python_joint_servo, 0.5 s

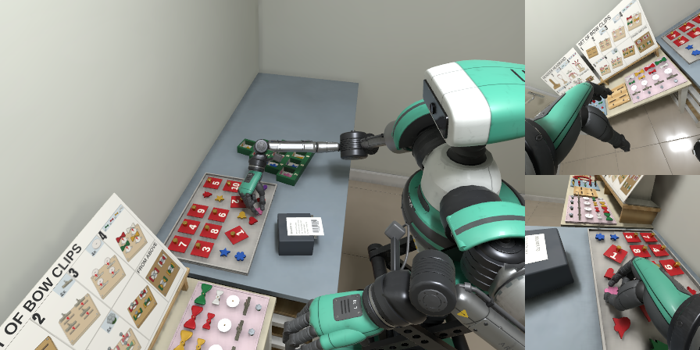R joints 43 37 -27 71 86 -79 -35, 533 -218 32, -32 28 -91, 66 75 0, 5, tips 15 32 125, 16 61 126, 7 44 67, -10 41 60, -21 40 54. L joints 92 107 -51 129 98 -81 25, 365 379 360, -1 0 -100, -100 1 1, 96, tips 15 12 123, 21 -106 124, 4 -106 125, -13 -107 122, -28 -104 102. Torso joints 231. Base. Camera 446 653 928, 6 -76 -64, -100 -8 0
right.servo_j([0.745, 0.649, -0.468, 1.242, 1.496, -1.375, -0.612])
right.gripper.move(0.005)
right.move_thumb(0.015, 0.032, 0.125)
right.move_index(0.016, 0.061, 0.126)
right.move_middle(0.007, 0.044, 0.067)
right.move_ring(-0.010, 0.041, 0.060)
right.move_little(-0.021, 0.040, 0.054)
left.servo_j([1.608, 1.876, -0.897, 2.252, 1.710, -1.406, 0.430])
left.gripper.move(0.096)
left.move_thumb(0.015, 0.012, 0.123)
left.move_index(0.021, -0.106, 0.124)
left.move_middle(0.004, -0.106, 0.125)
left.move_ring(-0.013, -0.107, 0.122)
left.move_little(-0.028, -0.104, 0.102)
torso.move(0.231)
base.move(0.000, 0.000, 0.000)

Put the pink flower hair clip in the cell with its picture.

right.servo_j([0.750, 0.693, -0.436, 1.314, 1.519, -1.418, -0.551])
right.gripper.move(0.000)
right.move_thumb(0.015, 0.039, 0.123)
right.move_index(0.016, 0.055, 0.124)
right.move_ring(-0.010, 0.042, 0.059)
right.move_little(-0.021, 0.040, 0.055)
